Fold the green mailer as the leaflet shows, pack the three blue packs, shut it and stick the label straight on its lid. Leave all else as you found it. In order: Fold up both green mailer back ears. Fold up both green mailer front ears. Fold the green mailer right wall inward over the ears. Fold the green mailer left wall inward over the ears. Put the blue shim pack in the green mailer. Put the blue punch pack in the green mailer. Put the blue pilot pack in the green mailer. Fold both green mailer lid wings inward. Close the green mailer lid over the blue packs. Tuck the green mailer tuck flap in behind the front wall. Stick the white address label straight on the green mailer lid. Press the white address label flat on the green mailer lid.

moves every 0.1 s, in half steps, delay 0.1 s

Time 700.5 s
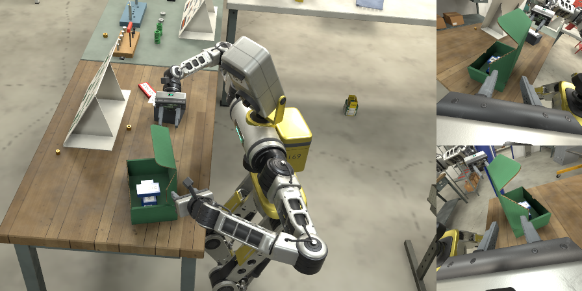C540 R472785613498543410400504505048e519765718 L487785538464543583591495542048e573765464

R485498458481502499500 L469498532517500507500
R489496463477500501500 L474496531519500511500
R490496462477502501500 L476496532519498511500
R492498466483504500500 L481496528514496507500
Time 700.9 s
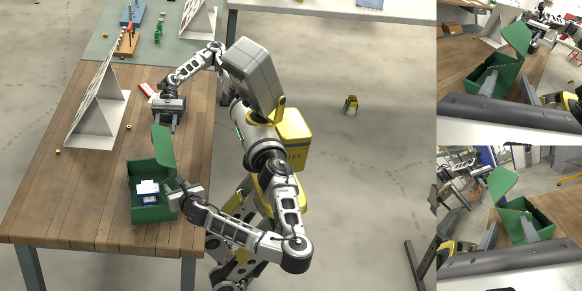C540 R469784605496529405400505505048e512765716 L481784545461530587591495542048e566764463

R498496472491506499500 L486496524509494504500
R494496477496506495500e491502496 L486496520507492497500e481490499
R487498479498508489500e478490490 L481498514505492489500e490490500
R479504485505506479500 L475502505505494479500
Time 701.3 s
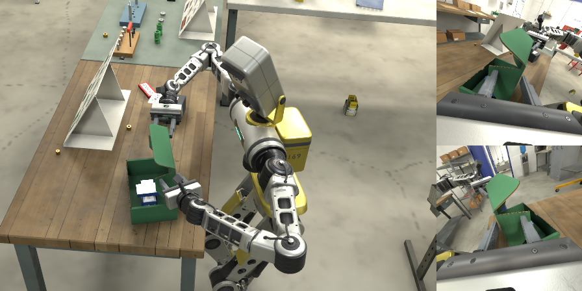C540 R468784599493525404401510510048e508765715 L477784549457526586588491547048e562763463

R471506490509504472500e482490490 L470508499503496471500e460482502
R468512493514500466500e461488479 L467512495502500465500e451476505
R466516494516498462500e453480473 L465516495501502460500e445474506
R462522491517498458500e449476468 L463524494501504452500
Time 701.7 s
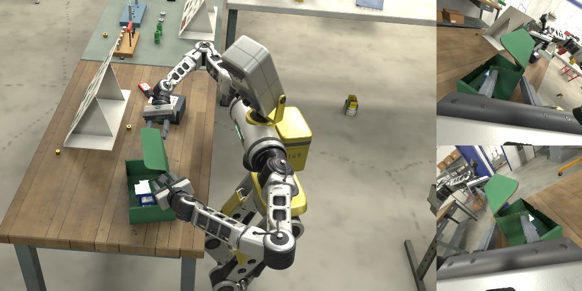C540 R461786598499535406406532513048e500762710 L471786548464534587582468547048e552759464

R462528491517496454500e445484463 L461528493501504450500
R462532491518494452500e441486455 L463532494501504450500
R465534491518494452500 L466536494502506448500
R470538491518494452500 L469538496503506449500
